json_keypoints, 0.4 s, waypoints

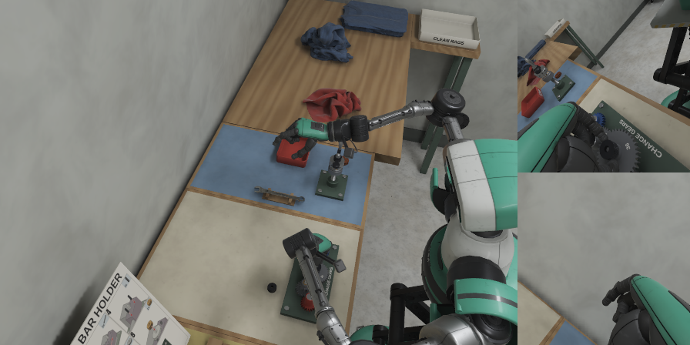R 564 -241 231, 61 10 -79, 78 13 61, 39, tips 15 9 124, 16 84 126, 6 43 74, -10 40 66, -22 40 60. L 403 31 74, 0 1 -100, 34 94 1, 16, tips 16 -25 124, 15 -67 125, 6 -45 63, -10 -43 56, -22 -41 51. Base. Camera 404 799 1142, 16 -70 -70, -96 -26 4
{"right": {"points": [491.0, -253.0, 325.9, 540.5, -245.2, 212.9, 586.7, -237.5, 249.2], "thumb": [15.2, 9.3, 124.5], "index": [15.6, 83.8, 125.7], "middle": [6.2, 43.3, 73.9], "ring": [-9.9, 40.2, 66.1], "little": [-21.7, 39.5, 59.6]}, "left": {"points": [402.2, 29.2, 194.1, 408.7, 47.8, 74.4, 396.5, 13.8, 73.9], "thumb": [15.8, -24.9, 123.8], "index": [15.3, -67.1, 124.7], "middle": [6.3, -45.1, 63.1], "ring": [-9.8, -43.0, 55.9], "little": [-21.9, -41.5, 51.0]}, "base": [0.0, 0.0, 0.000]}

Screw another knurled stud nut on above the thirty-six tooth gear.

{"right": {"points": [491.4, -253.1, 325.8, 540.8, -245.5, 212.7, 587.2, -237.7, 249.2], "thumb": [15.3, 9.1, 124.4], "middle": [6.3, 44.0, 73.3], "ring": [-9.9, 40.2, 66.2], "little": [-21.5, 39.5, 59.6]}, "left": {"points": [400.7, 31.0, 195.3, 394.5, 46.7, 75.3, 407.2, 14.9, 75.4], "thumb": [15.7, -25.6, 123.8], "index": [15.4, -65.4, 124.4], "middle": [6.2, -44.9, 63.3], "ring": [-9.9, -43.2, 55.8], "little": [-21.4, -41.1, 51.4]}, "base": [0.1, -0.1, 0.000]}
